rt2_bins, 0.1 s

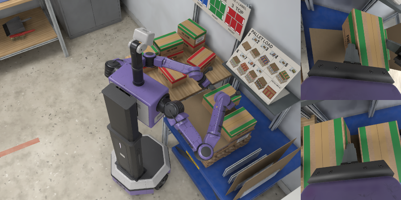R 443 -448 228, 61 -15 -78, -30 -95 -5, 0. L 480 -293 223, 35 -63 -69, -57 -73 38, 0. Base. Camera -694 -744 1705, 45 39 -80, 64 -76 -2

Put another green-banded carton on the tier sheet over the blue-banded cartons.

0 128 128 119 128 128 128 255 128 128 119 128 128 128 254 128 128 128
